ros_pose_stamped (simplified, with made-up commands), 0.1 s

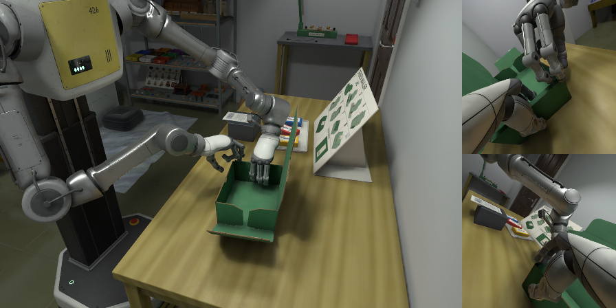R 500 119 839, 21 34 -92, 54 74 39, 49, tips 13 19 134, 25 82 135, 5 85 135, -11 44 71. L 593 154 782, 0 -3 -100, -9 100 -3, 4, tips 17 -39 135, 25 -60 133, 4 -57 128, -15 -69 128. Base. Camera 875 -633 1403, -37 76 -54, 90 44 0
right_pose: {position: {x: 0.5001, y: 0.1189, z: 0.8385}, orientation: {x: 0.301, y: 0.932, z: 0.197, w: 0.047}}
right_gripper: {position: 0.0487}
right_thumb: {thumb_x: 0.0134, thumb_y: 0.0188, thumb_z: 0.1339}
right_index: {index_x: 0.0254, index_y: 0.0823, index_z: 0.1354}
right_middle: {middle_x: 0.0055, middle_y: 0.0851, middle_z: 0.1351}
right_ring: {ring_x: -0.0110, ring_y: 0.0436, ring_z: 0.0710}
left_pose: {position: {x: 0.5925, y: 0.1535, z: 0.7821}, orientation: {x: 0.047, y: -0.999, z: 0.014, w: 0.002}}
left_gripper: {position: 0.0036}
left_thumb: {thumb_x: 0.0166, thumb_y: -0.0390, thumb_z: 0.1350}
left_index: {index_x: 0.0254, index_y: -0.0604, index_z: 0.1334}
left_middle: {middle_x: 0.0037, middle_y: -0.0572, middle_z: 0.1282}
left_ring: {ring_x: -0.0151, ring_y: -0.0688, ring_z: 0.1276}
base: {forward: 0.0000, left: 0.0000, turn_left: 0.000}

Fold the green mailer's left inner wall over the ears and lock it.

right_pose: {position: {x: 0.4991, y: 0.1165, z: 0.8204}, orientation: {x: 0.307, y: 0.936, z: 0.171, w: 0.033}}
right_gripper: {position: 0.0337}
right_thumb: {thumb_x: 0.0138, thumb_y: 0.0189, thumb_z: 0.1340}
right_index: {index_x: 0.0256, index_y: 0.0818, index_z: 0.1352}
right_middle: {middle_x: 0.0048, middle_y: 0.0658, middle_z: 0.1334}
right_ring: {ring_x: -0.0110, ring_y: 0.0437, ring_z: 0.0710}
left_pose: {position: {x: 0.5929, y: 0.1547, z: 0.7822}, orientation: {x: 0.046, y: -0.999, z: 0.015, w: 0.003}}
left_gripper: {position: 0.0000}
left_thumb: {thumb_x: 0.0205, thumb_y: -0.0576, thumb_z: 0.1289}
left_index: {index_x: 0.0230, index_y: -0.0479, index_z: 0.1275}
left_middle: {middle_x: 0.0051, middle_y: -0.0480, middle_z: 0.1224}
left_ring: {ring_x: -0.0151, ring_y: -0.0687, ring_z: 0.1276}
base: {forward: 0.0000, left: 0.0001, turn_left: 0.000}
